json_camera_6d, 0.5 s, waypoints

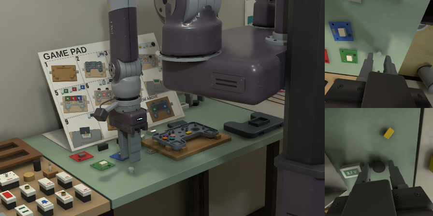R 116 -31 1732, 4 95 31, 77 -23 59, 45. L -80 117 1223, 3 95 31, 62 22 -75, 28. Base. Camera 546, -4 -95 -32
{"right": {"position": [0.116, -0.031, 1.732], "rotation": [-0.633, -0.220, 0.742, 0.773, -0.227, 0.592], "gripper": 0.045}, "left": {"position": [-0.080, 0.117, 1.223], "rotation": [0.780, -0.222, 0.585, 0.625, 0.225, -0.748], "gripper": 0.028}, "base": [0.000, 0.000, 0.000]}

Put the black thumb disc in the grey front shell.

{"right": {"position": [0.116, -0.037, 1.729], "rotation": [-0.633, -0.226, 0.740, 0.773, -0.225, 0.593], "gripper": 0.023}, "left": {"position": [-0.080, 0.117, 1.223], "rotation": [0.780, -0.222, 0.585, 0.625, 0.224, -0.748], "gripper": 0.028}, "base": [0.000, 0.000, 0.000]}
